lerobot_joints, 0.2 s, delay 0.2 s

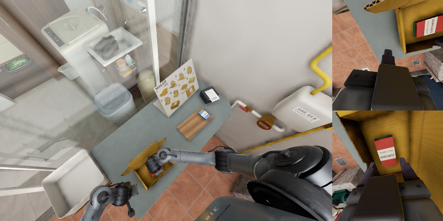R joints 6 10 -49 80 -41 -72 -3, 290 -18 964, 0 0 -100, 100 3 0, 69. L joints 16 36 -58 101 -72 -56 106, 270 161 1022, 0 0 -100, -38 -92 0, 0. Torso joints 781. Base. Camera 210 -38 1894, 36 -27 -89, -61 -79 0
{"right_j1.pos": 6.4, "right_j2.pos": 10.3, "right_j3.pos": -49.2, "right_j4.pos": 80.2, "right_j5.pos": -41.4, "right_j6.pos": -72.3, "right_j7.pos": -2.6, "right_grip.pos": 73, "left_j1.pos": 15.6, "left_j2.pos": 35.6, "left_j3.pos": -57.8, "left_j4.pos": 101.5, "left_j5.pos": -72.3, "left_j6.pos": -56.3, "left_j7.pos": 105.8, "left_grip.pos": 0, "t1.pos": 780.9, "forward.pos": 0.0, "left.pos": 0.0, "turn_left.pos": 0.0}

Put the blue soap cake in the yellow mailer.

{"right_j1.pos": -4.5, "right_j2.pos": 13.8, "right_j3.pos": -30.0, "right_j4.pos": 92.3, "right_j5.pos": -48.8, "right_j6.pos": -77.2, "right_j7.pos": 3.0, "right_grip.pos": 79, "left_j1.pos": 15.6, "left_j2.pos": 35.6, "left_j3.pos": -57.8, "left_j4.pos": 101.5, "left_j5.pos": -72.3, "left_j6.pos": -56.3, "left_j7.pos": 105.8, "left_grip.pos": 0, "t1.pos": 780.9, "forward.pos": 0.0, "left.pos": 0.0, "turn_left.pos": 0.0}
